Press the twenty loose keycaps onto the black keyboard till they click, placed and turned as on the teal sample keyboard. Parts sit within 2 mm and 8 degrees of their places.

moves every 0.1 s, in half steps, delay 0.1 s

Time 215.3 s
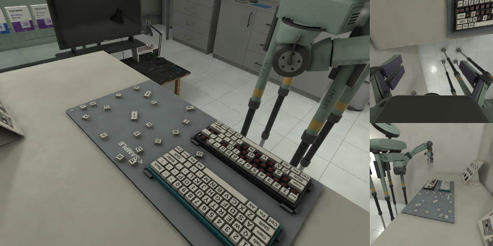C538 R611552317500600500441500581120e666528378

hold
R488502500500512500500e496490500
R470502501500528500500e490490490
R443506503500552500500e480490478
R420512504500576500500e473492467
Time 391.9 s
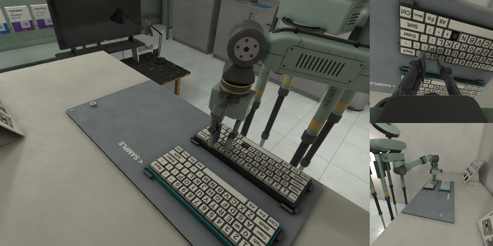C538 R521591355501600500589499454026e609536337

R388500557499462502500e381476496
R388500557499460502500e381478505
R390500558501460503500e382480515
R388500557501460503500e382484524
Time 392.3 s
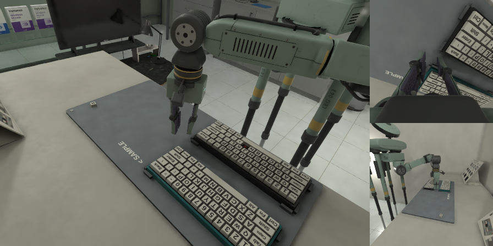C538 R500591366501600500598499478026e582531338

R388500557499462502500e382490531
R386500558499462502500e380518532
R389502555499462502500e388526537
R392504555499460502500
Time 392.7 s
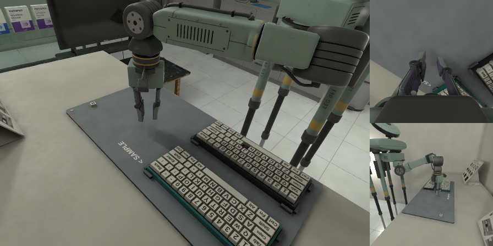C538 R473591381501600500599499510026e556533346

R388504557499460502500
R387504559501460503500e397508571
R389504555501462503500e404508579
R403502547499466502500e421510577
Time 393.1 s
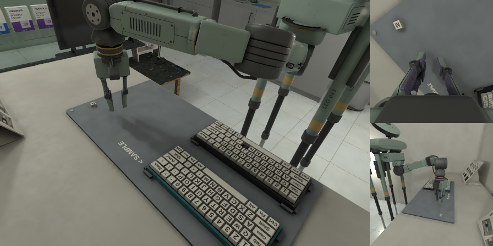C538 R452592392501600500593499536026e533535361

R420502541499472502500e434512571
R440502531499478502500e453510556
R461504517499486502500
R481502505
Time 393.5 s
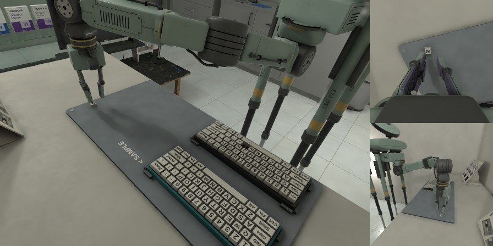C538 R435592400501600500584499554026e521537375

R493500501499498502500
hold
hold
hold
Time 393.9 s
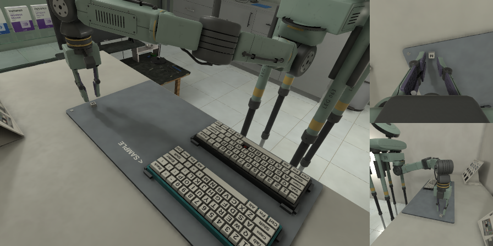C538 R434592401500600500584500555026e521537375

R500516500
R497530501502498501500
R497534501
R500526500
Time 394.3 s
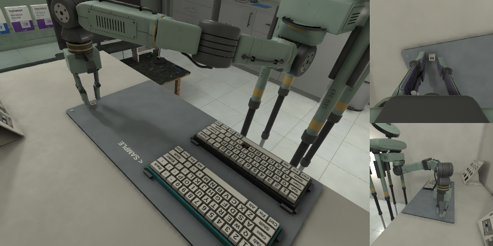C538 R434597401500600500583500556026e521540374

R500516500
R500508500
R500504500
hold
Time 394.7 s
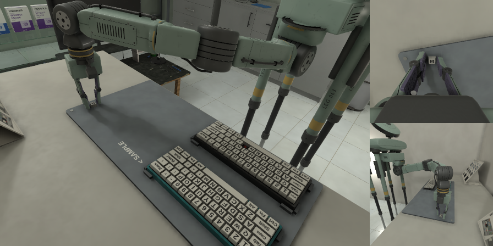C538 R434599401500600500583500555026e521541374

R500500500500500500487
hold
hold
hold
hold
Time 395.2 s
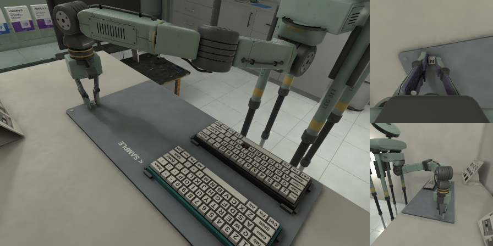C538 R434599401500600500583500555015e521541374

hold
R504480497
R513458493500504500500e512472495
R538452485500514500500
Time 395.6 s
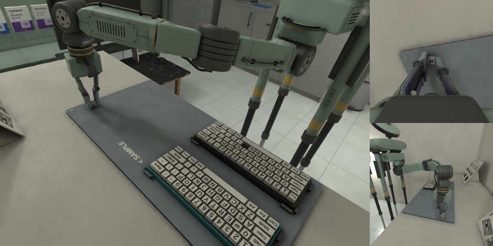C538 R436594400500600500585500553015e522539373

R564462476500522500500
R590476461500532500500
R610490454500538500500e593480414
R620498452501542498500e603484417
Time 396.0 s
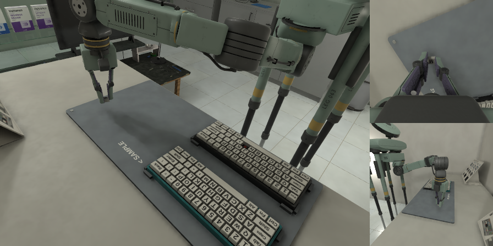C538 R457589391499600500595501531015e538533358

R622500453501542498500e607492427
R624502450501544498500e612500434
R624500450501544498500e617506441
R620500452501542498500e616510452
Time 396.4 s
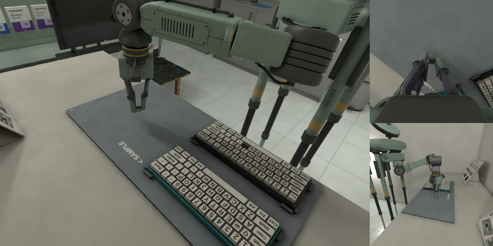C538 R480589382499600500600501503015e562533343

R623502451499544497500e621514459
R624502450500544496500e626520467
R621502450502542496500e626522478
R624502450501544498500
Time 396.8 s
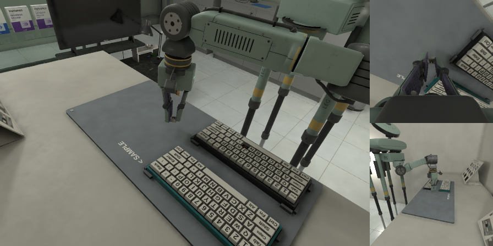C538 R506590371499600500596501472015e590536336

R624502450499544497500
R624502450499544497500e635538508
R620504452501542498500e634534522
R607502456501538498500e627506536
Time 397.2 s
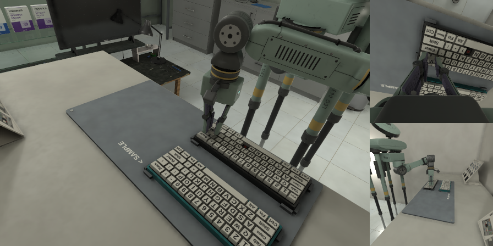C538 R535590360499600500580501440015e619544338

R592502462501532498500e603496541
R567502473499524497500
R544502483499516497500
R521502491
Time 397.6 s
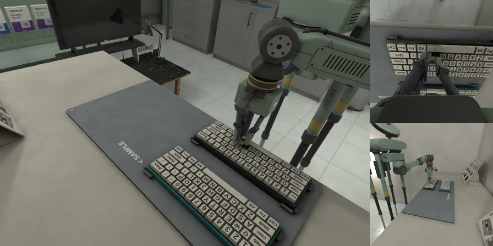C538 R548590354500600500570500428015e636546344

R506500497500502500500
hold
hold
hold
R500508500
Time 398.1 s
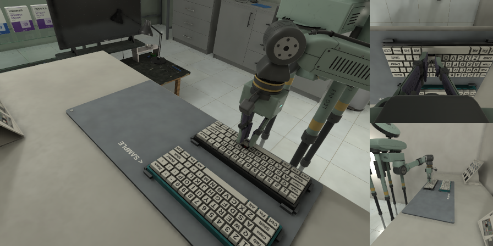C538 R549590354500600500569500428015e637546345

R502514501
R502514501
R500510500
R500506500
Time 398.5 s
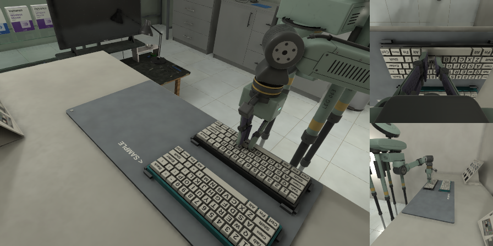C538 R549593354500600500569500428015e637548345

R500504500500500500505
hold
hold
hold
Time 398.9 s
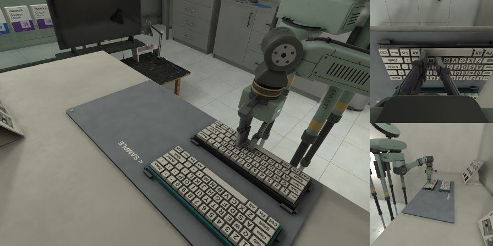C538 R549594354500600500569500428021e637548344

hold
R499494502
R499490502500500500490
R500492500500500500479
hold
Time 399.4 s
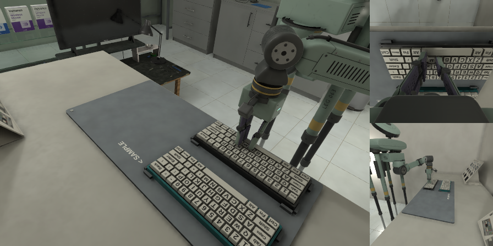C538 R549592355500600500569500428014e637548344

hold
hold
hold
R500502500
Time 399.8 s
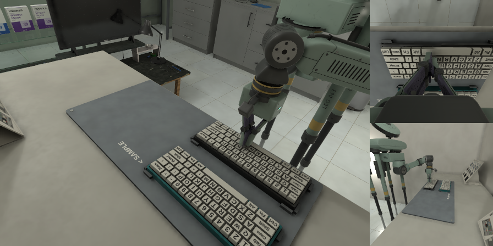C538 R549592355500600500569500428000e637548344

R500510500
R500518500e502502501
R500520500
R500520500
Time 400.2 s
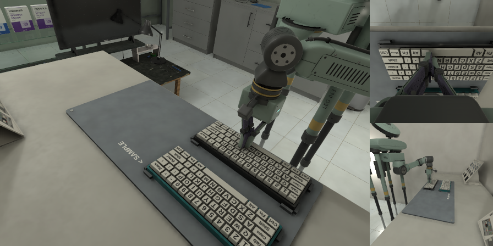C538 R549594355500600500569500428000e637548345

R500526500
R500530500
hold
hold
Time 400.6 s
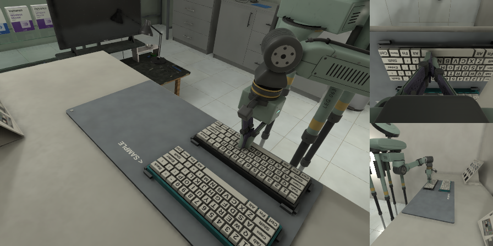C538 R549594355500600500570501428000e637548344

R500506500
R498482499498500499540
R499454497500500500540e496460507
R500436496500500500540e502428517
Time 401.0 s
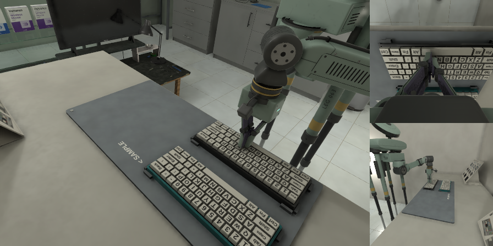C538 R548590354500600500569500428005e637545345

R497430489500500500540e498430517
R494428485500500500540e491454509
R493428484500500500540e486466504
R493432484500500500540e485468503
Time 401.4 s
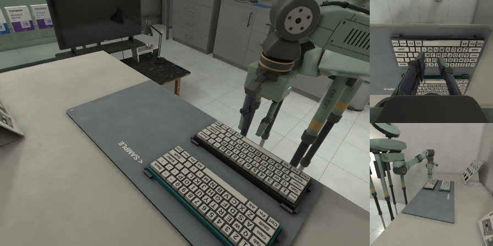C538 R547573351500600500569500428043e636533347

R494442483500500500540e487474502
R495454484500500500540e487480502
R497472489500500500540e490486501
R497482494500500500540
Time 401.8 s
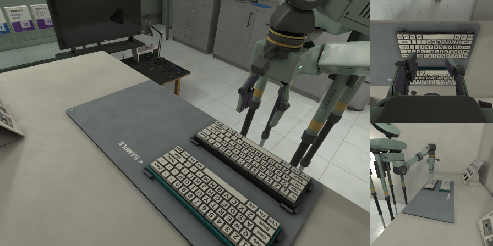C538 R547564349500600500570500428075e633529348

R497492496500500500540
R499498497500500500536
R500502500
hold
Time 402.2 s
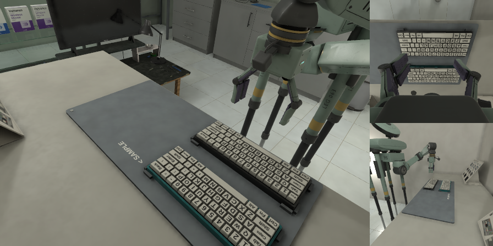C538 R546563348500600500570500428114e633528348

hold
hold
hold
hold
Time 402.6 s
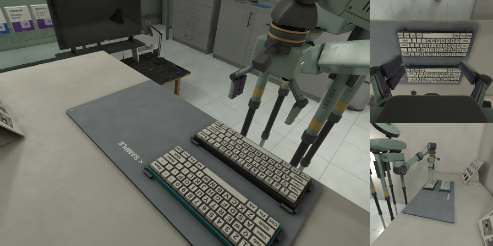C538 R546563348500600500570500428120e633528348

hold
hold
hold
hold
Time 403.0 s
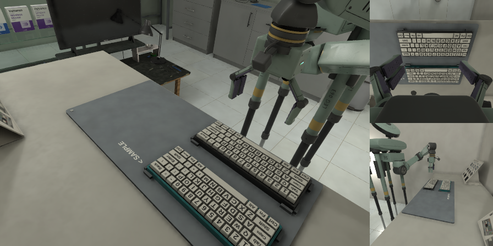C538 R546563348500600500570500428120e633528348

hold
hold
hold
hold
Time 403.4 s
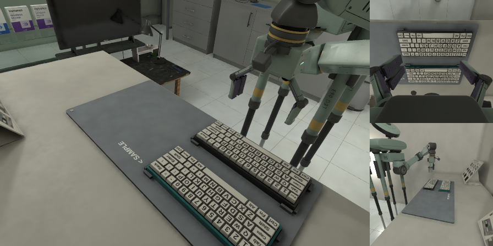C538 R546563348500600500570500428120e633528348

done
